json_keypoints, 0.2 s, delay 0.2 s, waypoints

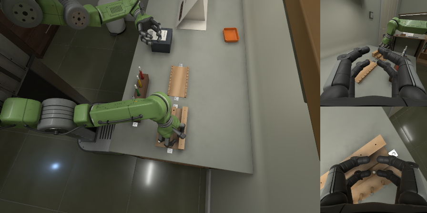R 586 -172 34, 27 -21 -94, -62 -78 0, 13, tips 18 -14 130, 18 14 130, -18 14 131, -18 -14 131. L 477 251 190, 49 -87 0, -87 -49 0, 18, tips 18 17 147, 18 -17 147, -18 -17 147, -18 17 146. Base. Camera 561 -295 716, -7 37 -93, 100 6 -5
{"right": {"points": [553.5, -146.5, 147.1, 595.9, -159.0, 34.4, 575.7, -184.6, 34.3], "thumb": [18.4, -14.4, 130.0], "index": [18.4, 14.3, 130.3], "middle": [-18.4, 14.0, 130.7], "ring": [-18.4, -14.4, 131.1]}, "left": {"points": [417.7, 355.3, 189.6, 460.7, 241.8, 189.8, 493.4, 260.4, 189.6], "thumb": [18.3, 16.9, 146.7], "index": [18.4, -16.7, 146.6], "middle": [-18.4, -16.7, 146.7], "ring": [-18.4, 16.5, 146.3]}, "base": [0.0, 0.0, 0.000]}

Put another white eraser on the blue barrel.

{"right": {"points": [553.1, -147.2, 146.9, 594.3, -161.4, 34.2, 576.7, -183.5, 34.1], "thumb": [18.4, -11.4, 131.0], "index": [18.4, 10.3, 131.3], "middle": [-18.4, 9.0, 130.7], "ring": [-18.4, -9.4, 131.1]}, "left": {"points": [417.7, 356.0, 189.0, 461.0, 242.5, 189.2, 493.3, 260.9, 189.0], "thumb": [18.3, 17.0, 146.7], "index": [18.4, -16.4, 146.5], "middle": [-18.4, -17.0, 146.7], "ring": [-18.4, 17.0, 147.0]}, "base": [0.4, 0.5, 0.001]}
